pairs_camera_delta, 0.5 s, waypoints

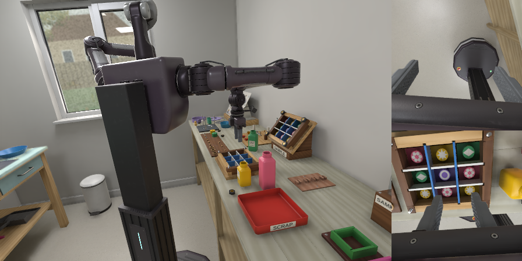R 227 41 1047, 10 95 29, 14 28 -95, 41. L -253 -213 1268, 10 95 29, 91 3 -41, 110. Base. Camera 552, -10 -95 -30

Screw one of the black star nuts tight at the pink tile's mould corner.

R: position x=+0 y=-7 z=-3 rotation rx=-0.2 ry=+0.0 rz=+0.1 | L: position x=+1 y=+0 z=-1 | base forward=+1 left=+0 turn_left=+0.0
